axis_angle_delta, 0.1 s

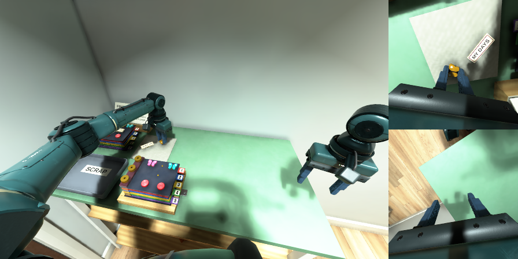R 434 -240 938, 1 0 -100, 16 99 0, 68. L 588 330 828, -1 0 -100, 34 94 0, 23. Base. Camera 113 25 1310, 76 22 -61, 28 -96 0

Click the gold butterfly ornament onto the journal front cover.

right position: 0.0 0.0 0.0
left position: -0.4 -0.2 3.0; rotation: 0.00 0.01 1.00 9.4; gripper: 1.1
base: 0.0 0.0 0.0
